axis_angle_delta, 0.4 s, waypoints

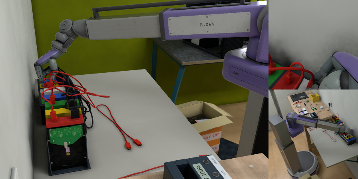R 595 -555 106, 11 36 -93, 97 -25 1, 0, tips 16 41 121, 16 64 123, 7 33 70, -8 29 64, -17 31 57. Base. Camera 949 521 604, -52 -74 -43, -82 57 2

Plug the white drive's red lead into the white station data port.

position: -0.2 0.2 -0.5; rotation: -0.44 -0.78 -0.44 1.5; thumb: 0.5 3.4 -2.1; index: 0.8 -4.2 -2.0; middle: 0.0 -0.1 0.0; ring: -0.1 0.0 -0.1; little: 0.0 0.0 0.1
base: 0.0 0.0 0.0
